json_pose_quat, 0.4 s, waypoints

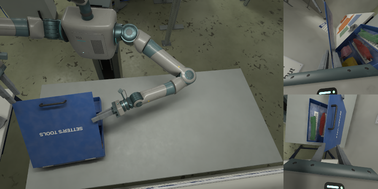R 552 -256 1298, 30 19 -93, 92 22 34, 47. L 574 85 1120, 47 -88 -11, -66 -26 -70, 16. Base. Camera 874 332 2045, -45 1 -89, -6 100 4
{"right": {"position": [0.552, -0.256, 1.298], "rotation": [0.060, 0.602, 0.778, 0.171], "gripper": 0.047}, "left": {"position": [0.574, 0.085, 1.120], "rotation": [0.098, 0.444, -0.600, 0.659], "gripper": 0.016}, "base": [0.000, 0.000, 0.000]}

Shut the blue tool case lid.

{"right": {"position": [0.536, -0.172, 1.294], "rotation": [0.113, 0.604, 0.771, 0.165], "gripper": 0.044}, "left": {"position": [0.575, 0.086, 1.121], "rotation": [0.097, 0.444, -0.598, 0.660], "gripper": 0.015}}
